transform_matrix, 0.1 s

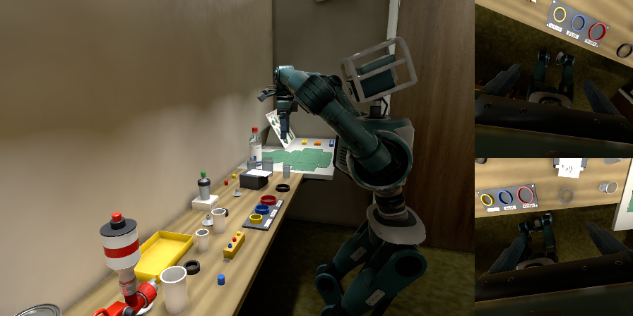R 384 -250 383, 0 0 -100, 0 -100 0, 110. L 346 68 386, 0 0 -100, 0 -100 0, 110. Base. Camera 248 1159 606, 24 -93 -28, -97 -24 -5
right matrix: 1.000 0.000 0.000 0.384 0.000 -1.000 0.000 -0.250 0.000 0.000 -1.000 0.383; gripper: 0.110
left matrix: 1.000 0.000 -0.001 0.346 0.000 -1.000 -0.001 0.068 -0.001 0.001 -1.000 0.386; gripper: 0.110
base: 0.000 0.000 0.000

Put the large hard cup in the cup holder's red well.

right matrix: 1.000 0.000 0.000 0.383 0.000 -1.000 0.000 -0.250 0.000 0.000 -1.000 0.383
left matrix: 1.000 0.000 0.000 0.346 0.000 -1.000 -0.001 0.068 0.000 0.001 -1.000 0.386
base: 0.023 0.021 -0.020
